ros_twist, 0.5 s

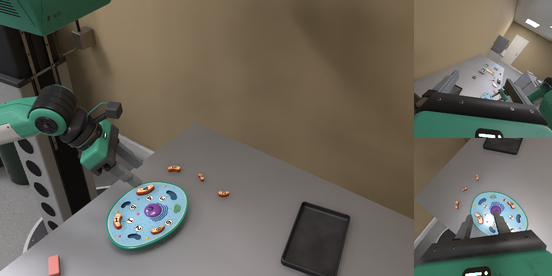R 390 -192 100, 52 34 -78, 56 -83 2, 49. L 641 193 513, 16 -98 -15, -94 -19 28, 110. Camera 826 -674 693, -38 69 -62, 88 48 0

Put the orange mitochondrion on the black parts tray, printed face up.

right_twist: {linear: {x: -0.018, y: 0.012, z: -0.020}, angular: {x: -0.01, y: 0.03, z: 0.00}}
right_gripper: {position: 0.049}
left_twist: {linear: {x: 0.000, y: 0.000, z: 0.000}, angular: {x: 0.00, y: 0.00, z: 0.00}}
left_gripper: {position: 0.110}
